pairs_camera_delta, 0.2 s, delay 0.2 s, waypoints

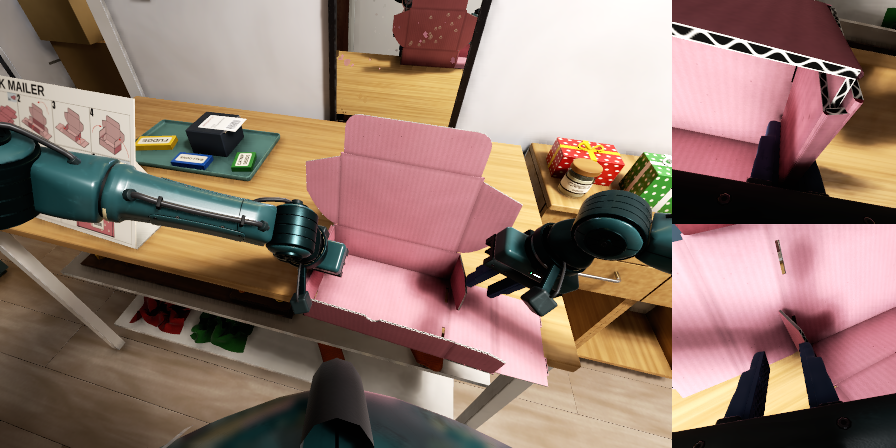R 244 100 520, -28 48 83, -89 -46 -4, 30. L -26 79 604, 15 33 93, -95 -22 23, 9. Base. Head 0 45. Camera 1311, 0 -71 -71

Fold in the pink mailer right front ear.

R: position x=-45 y=+10 z=+23 rotation rx=+5.5 ry=+5.4 rz=-2.1 grip=-29 | L: position x=+0 y=+2 z=+1 rotation rx=+0.0 ry=-0.2 rz=+0.0 grip=-3 | base forward=+0 left=+0 turn_left=+0.0 | head pan=+0.1 tilt=+0.0
